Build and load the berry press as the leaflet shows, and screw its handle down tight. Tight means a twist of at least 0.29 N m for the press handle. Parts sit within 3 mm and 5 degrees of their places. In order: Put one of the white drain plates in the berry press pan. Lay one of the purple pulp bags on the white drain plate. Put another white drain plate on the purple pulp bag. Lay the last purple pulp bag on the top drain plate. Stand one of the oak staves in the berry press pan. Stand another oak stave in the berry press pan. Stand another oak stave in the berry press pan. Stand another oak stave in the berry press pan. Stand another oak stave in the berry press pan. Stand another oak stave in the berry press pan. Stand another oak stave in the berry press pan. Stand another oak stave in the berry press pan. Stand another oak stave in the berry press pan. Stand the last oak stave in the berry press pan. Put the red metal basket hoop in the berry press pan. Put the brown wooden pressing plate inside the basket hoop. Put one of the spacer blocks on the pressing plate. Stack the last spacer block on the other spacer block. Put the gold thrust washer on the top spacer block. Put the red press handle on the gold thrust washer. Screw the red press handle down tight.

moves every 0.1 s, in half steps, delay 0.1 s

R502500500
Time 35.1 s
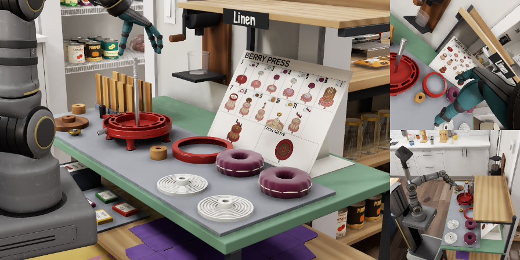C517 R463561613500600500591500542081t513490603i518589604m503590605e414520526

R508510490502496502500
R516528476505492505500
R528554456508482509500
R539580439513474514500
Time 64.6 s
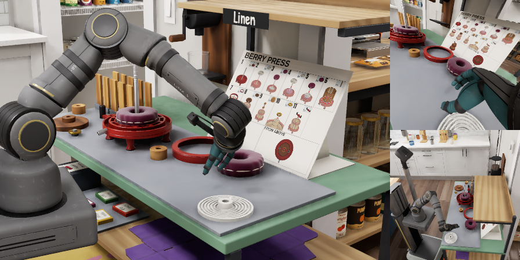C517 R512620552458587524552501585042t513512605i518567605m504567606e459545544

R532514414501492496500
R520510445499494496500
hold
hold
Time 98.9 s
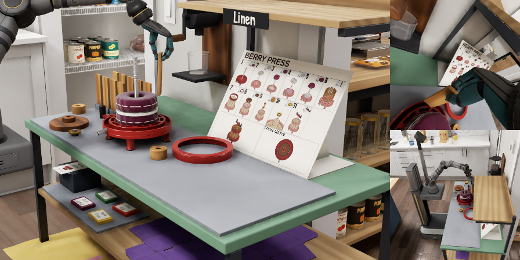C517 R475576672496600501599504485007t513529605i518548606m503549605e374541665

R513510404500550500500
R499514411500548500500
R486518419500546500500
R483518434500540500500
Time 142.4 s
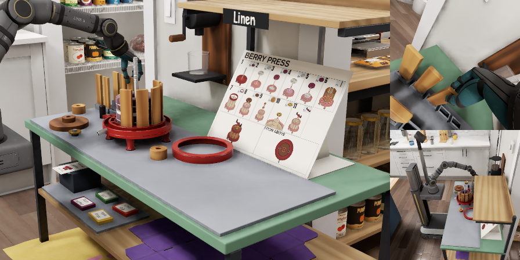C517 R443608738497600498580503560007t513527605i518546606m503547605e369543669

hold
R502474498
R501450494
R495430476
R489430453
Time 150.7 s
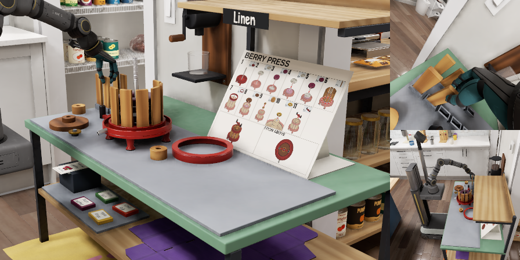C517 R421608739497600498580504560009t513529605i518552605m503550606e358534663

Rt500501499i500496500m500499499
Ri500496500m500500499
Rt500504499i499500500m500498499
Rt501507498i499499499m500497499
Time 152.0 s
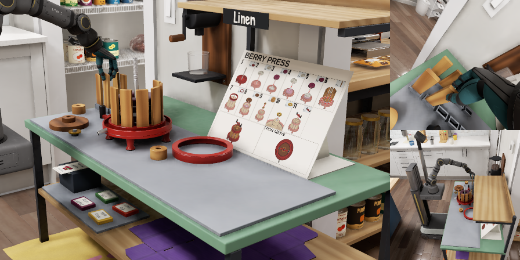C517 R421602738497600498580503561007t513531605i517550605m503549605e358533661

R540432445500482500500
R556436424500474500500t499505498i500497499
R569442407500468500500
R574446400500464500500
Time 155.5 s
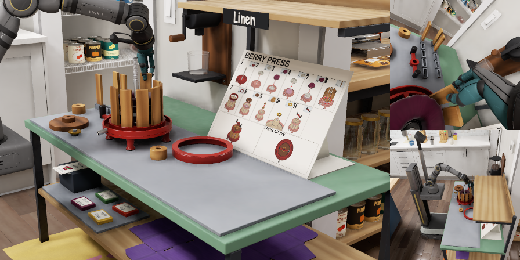C517 R461593679500600497522503597006t512531605i517550605m503549605e383532639

R499516496
hold
hold
hold
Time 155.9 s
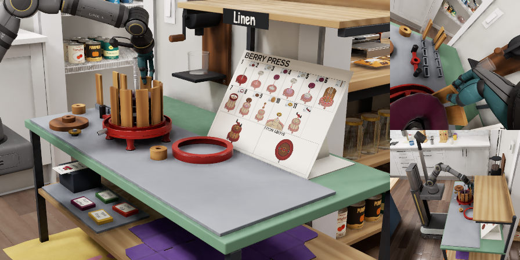C517 R461595679500600497522503597006t512531605i517550605m503549605e383532638

hold
R500502500t500502500i500499500m500499500
R500504500t500501500i500499500m500499500
R500508500t500499500i500501500m500501500
R500504500t500499500i500502500m500502500
R500482500t500498500i500503500m500503500
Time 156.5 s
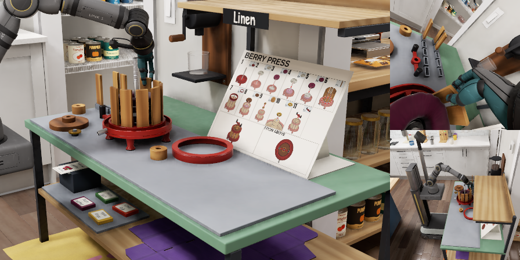C517 R461596679500600497522503597009t512529605i518551605m503550606e383532639

R499458504t500497500i500503500m500503500
R494448520500504500500t500491500i500508500m500507500
R484454544500510500500i500506500
R472466577500518500500i500503500
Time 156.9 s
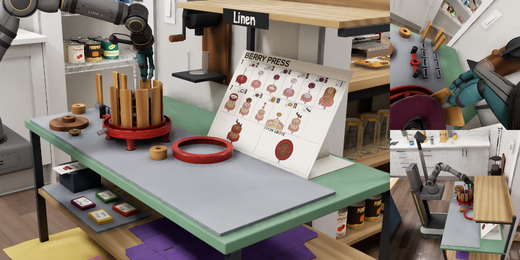C517 R460590680500600497523503597020t512524605i518557605m503556606e381531639

R462474605500526500500
R455484623500532500500
R453494632500536500500m501500499
R453502634500538500500
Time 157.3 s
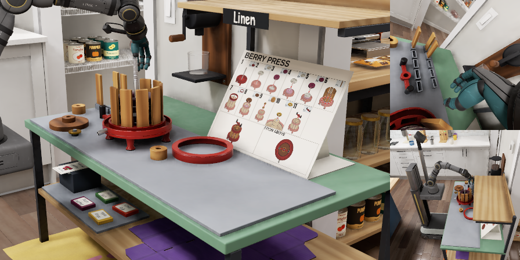C517 R454586697499600496537504593026t512520605i518558605m503558606e376529643

R453508634502540500500
R455514633502540500500m500501500
R453520634502540500500
R452528630500540500500
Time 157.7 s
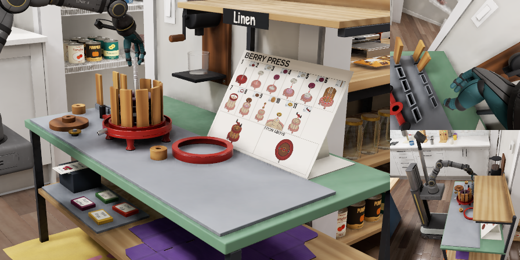C517 R446588719498600497557504582026t512520605i518558605m504558605e372532653

R452536628500540500500
R454542619502538500500
R458548608502534500500
R469558580502526498500
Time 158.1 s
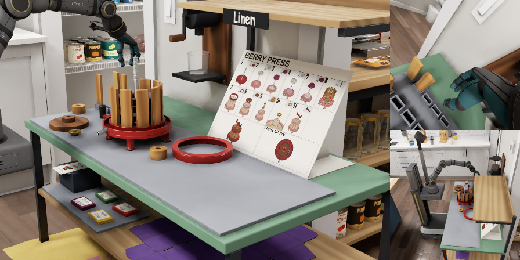C517 R439594740497600497574504567026t512520605i518558605m503559605e368540667

R480568551
R491566524502508500500e488530531
R498554509t501505499i500498500m500498500e492518520
R500534502t501507499i500495500m500496500e494510511
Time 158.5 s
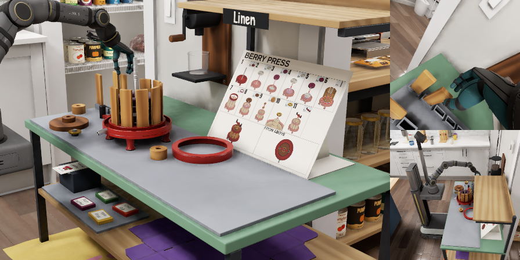C517 R435604749497600498580504560026t512520605i518558605m503559605e366546673

R502518498m500496500e499504504
R502506498500500500500t500504500i500495500m500496500e500502500
Rt500503500i500495500m500496500
Rt500503500i500495500m500496500
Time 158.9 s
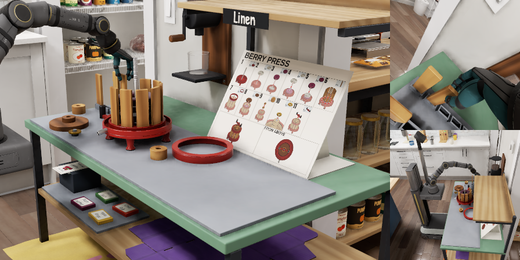C517 R435608749497600498580504560014t513527604i518553605m503554605e366547674

Rt500504500i500495500m500496500
Ri500495500m500496500
Rt500499500i500499500m500496500
Rm500495500
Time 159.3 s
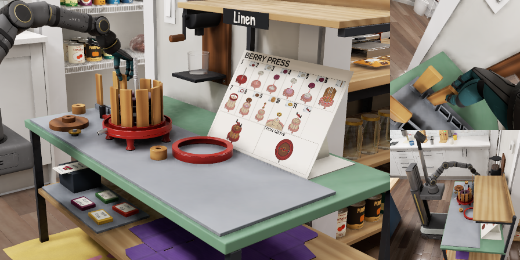C517 R435608749497600498580503560008t513528605i518548606m503549605e366547674

Rm500495500
R502488498t500506499i500496499m500501500
R502470498
R502456489500502500500i500496499
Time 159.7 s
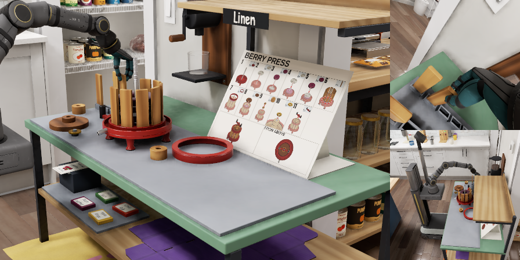C517 R435607749497600498580504560007t513528605i518547606m503548606e366547673

R501456473500508500500m500499499
R501460445500516500500m500498499
R501458412500524500500
R499454384500530500500
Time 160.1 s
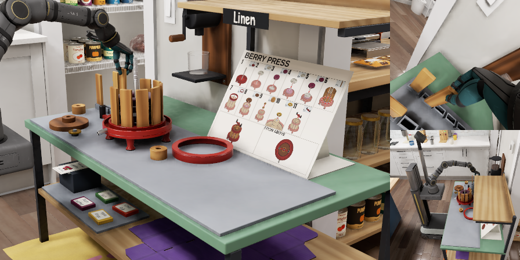C517 R435601744497600498583503556007t513528605i518547606m503549605e363541669

R500452367500532500500
R499456360498532500500
R496462356498528500500
R493468354498524500500
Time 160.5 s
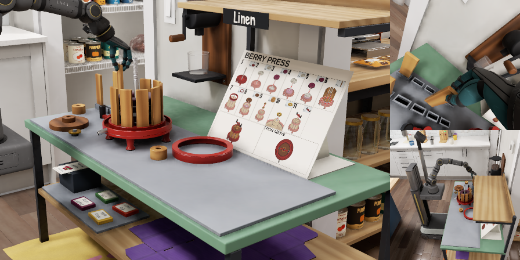C517 R435593723497600499591503540007t513528605i518547606m503549605e356529656

R493474353498520500500
R495478352498520502500
R499486353498520502500
R503492353498524502500
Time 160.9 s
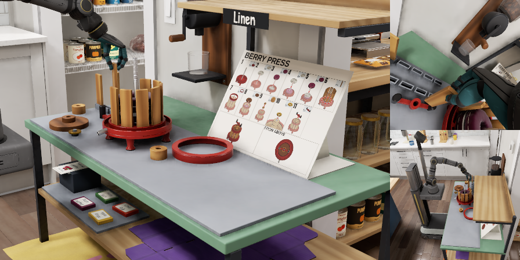C517 R434588699497600500596503529007t513528605i518547606m503549605e354522635

R510498353498528500500
R516500356498530500500
R520500365498532500500
R520500384498528500500
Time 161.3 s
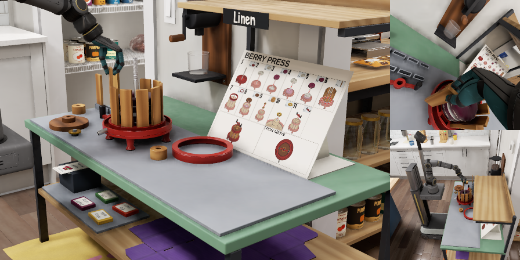C517 R435588676497600500599503514007t513528605i518547606m503549605e358522612

R515502411498522500500e494510448
R511502443498514500500
hold
R504500489
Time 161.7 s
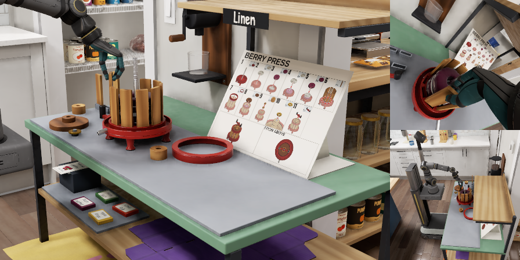C517 R437589661496600500600504502007t513528605i518547606m503549605e357523605

hold
Rt502504499
hold
hold
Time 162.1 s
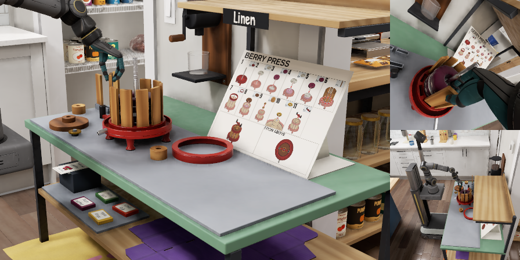C517 R437589661496600500600504502007t513528605i518547606m503549605e357523605

hold
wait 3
R502500502
hold
hold
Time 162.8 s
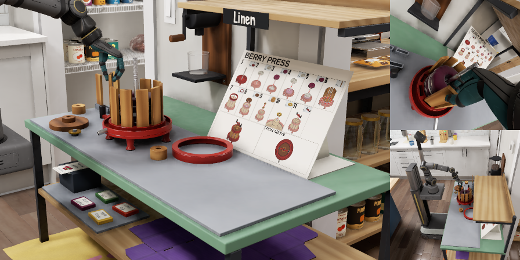C517 R437589661496600500600504502007t514528605i518547606m503548605e357523606

hold
R500504502500502500500
R502510502500504500500
R502516502
R502516502
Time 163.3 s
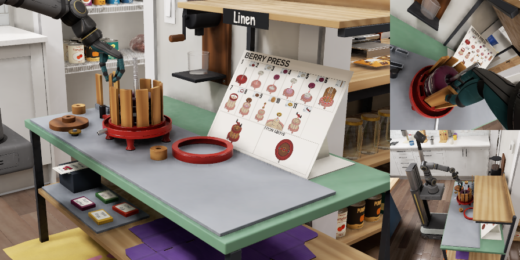C517 R438590661496600500600504500007t514528605i518547606m503548605e357523607

R502514500
R500514500
R500514500
R500516500t500505499
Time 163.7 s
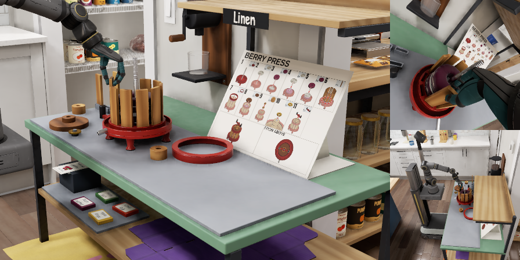C517 R437593661496600500600504500007t514528605i518547606m503548605e357522608

R500516500
R500516498
R500512498
hold
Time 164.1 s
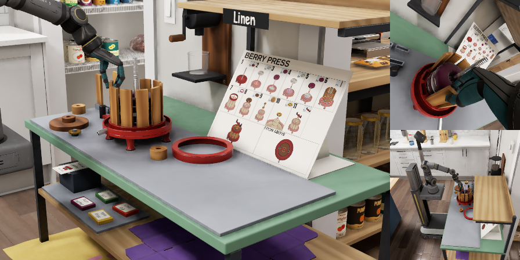C517 R437595661496600500600504500007t513528605i518547606m503548605e357522609

hold
hold
R500502500t500503499i500497499m500499500
R500504502t500501500i500499500m500499500
R502508502t500499500i500501500m500501500
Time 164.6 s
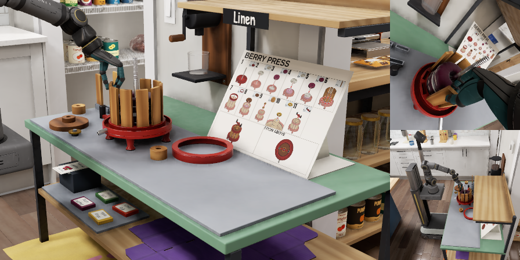C517 R437596661496600500600504500007t513528605i518547606m503548605e357522609

R502504500t500499500i500501500m500502500
R502482500t500498500i500502500m500503500
R499458504t500498500i500503500m500503500
R494450524500496500500t500495500i500507500m500505500
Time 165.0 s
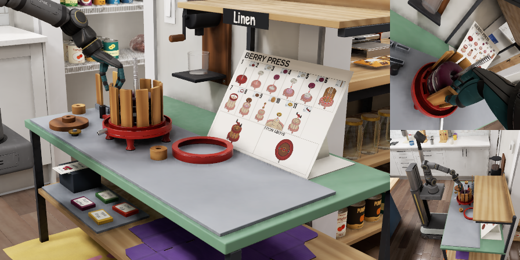C517 R437595661496600500600504500011t513526605i518549606m503551605e357522609

R485458550500492500500t500493500i500509500m500507500e507500503
R476470586500484500500t500495500m500506500e510496531
R468476616500480500500e507492556
R463482634500474500500t500500499
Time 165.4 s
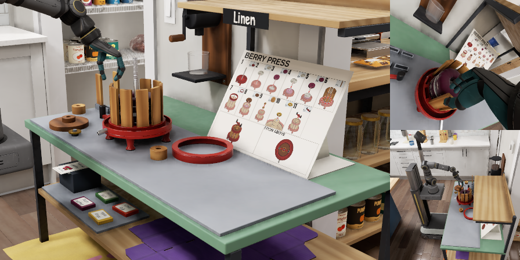C517 R435588670496600500600504505025t513520605i518558606m503558605e358522612

R461488642500472500500
R461496642500470500500
R461502644502468500500
R461506644502466500500
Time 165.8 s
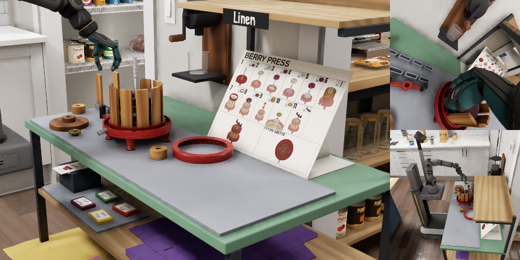C517 R428586693496600498598504521025t513520604i518559606m503558605e355521629

R461512644502464500500
R463516642502464500500
R465520642502466500500
R465526640502468502500
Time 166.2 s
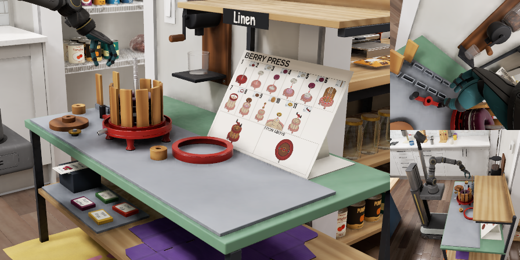C517 R421588717497600498592503540025t513520604i518559606m503558605e351525647

R465534640502470502500
R467542631502474502500
R471550620502478500500
R480560592502484500500
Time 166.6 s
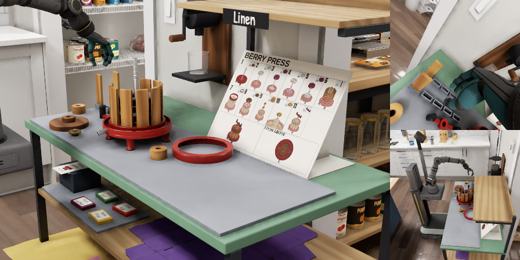C517 R415594739497600498584504554025t513520604i518559606m503558605e352533662

R488568562502488500500
R496564529
R500554510t500502500i500495499m500497500
R502536500t500505500i500493499m500495500
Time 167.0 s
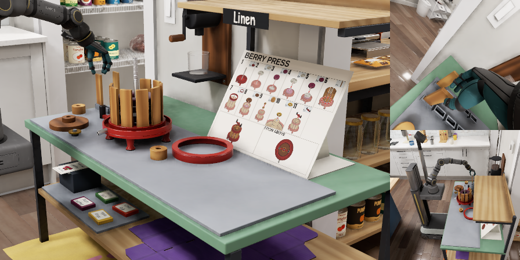C517 R413604750497600498580504560025t513520604i518558606m503558605e353539669

Rm500495500
R502506498t500504500i500495500m500495500
Rt500504500i500496500m500495500
R502500500t500504500i500496500m500495500
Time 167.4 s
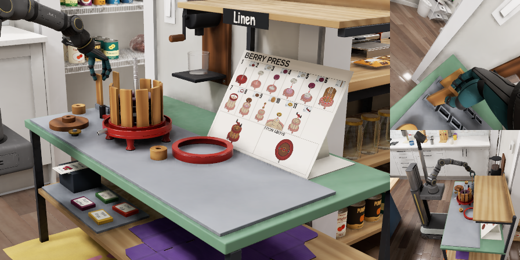C517 R413608750497600498580503560014t513525604i518551605m503552606e353539669

Rt500504500i500496500m500494500
Rt500504500i500496500m500494500
Rt500501500i499500500m500499500
Rt500504499i499499499m500499499
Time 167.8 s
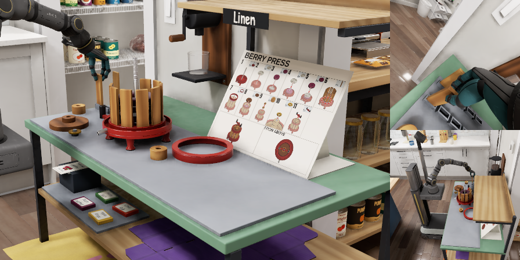C517 R413608750497600498580503560007t513527605i518547606m503547606e354539670

R502500498
R501500496t500506499i500496500m500497499
Ri500496500
hold
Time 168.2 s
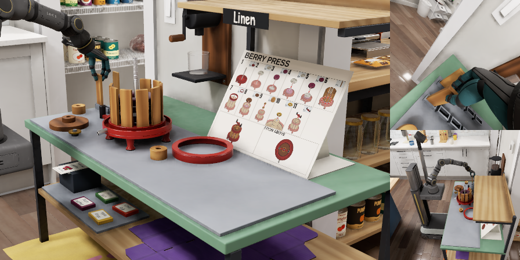C517 R413608750497600498580503560007t513528605i518548606m503547606e353539669

hold
hold
R502478498
R504458497
R508442490500492500500
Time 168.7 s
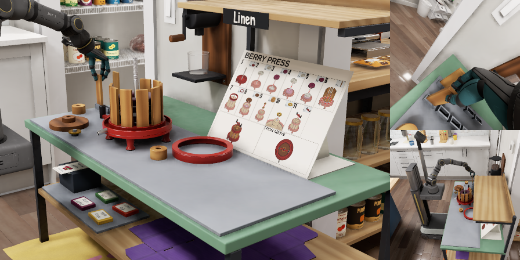C517 R413607750497600498580503560007t513528605i518547606m503547606e353538669

R516442476500484500500
R527436460500470500500
R536428446500460500500
R544418436500454500500
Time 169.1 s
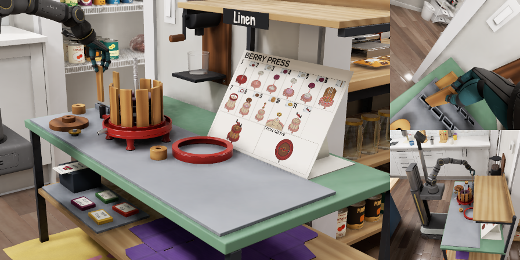C517 R415597746498600498573503568007t513528605i518547606m503547606e357533662

R545414430500450500500
R546420426500450500500
R548430421500448500500
R550446415500448502500
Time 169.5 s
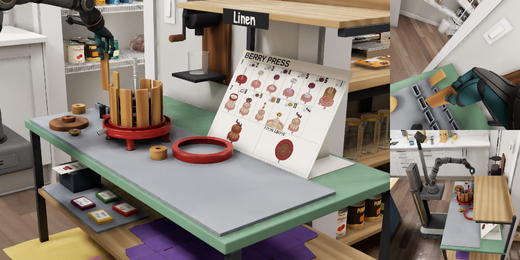C517 R422584735499600497552503585007t513528605i518547606m503547606e363528651

R553462406500448502500
R555478397500450502500
R557492389500450500500e528498476
R559502384500450500500
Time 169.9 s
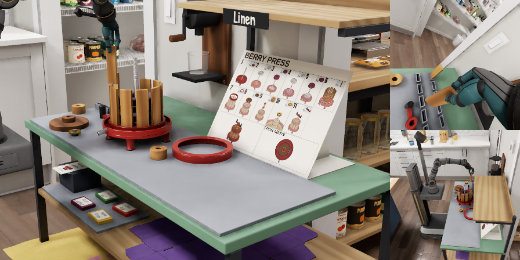C517 R431578719499600497525503597007t513528605i518547606m503547606e368527644

R558508382500448500500
R557510385498448500500
R553510387498448500500
R548510395498452500500
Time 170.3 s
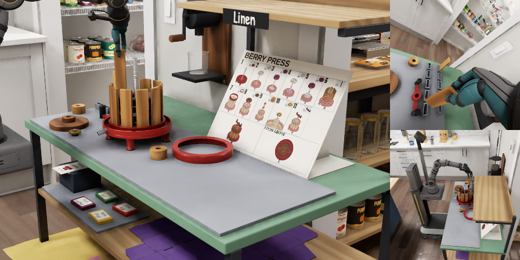C517 R440579700500600497496503600007t513528605i518547606m503547606e375528642

R542508404500456500500
R534508424500464500500
R524506444500474500500
R514504469
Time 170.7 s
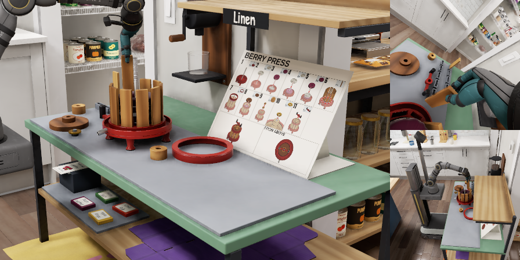C517 R447580685501600497472503596007t513528605i518547606m503547606e382532640

hold
R503500495498498500500
hold
R500500500
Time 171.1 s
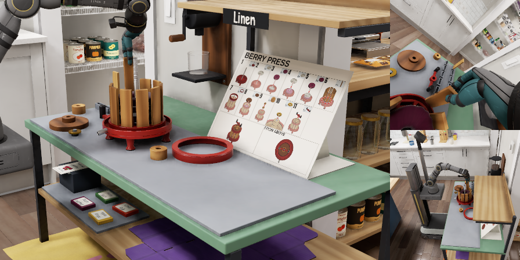C517 R448580682501600497468504595007t513528605i518547606m503547606e384533640

hold
hold
hold
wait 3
R502516489502496500500
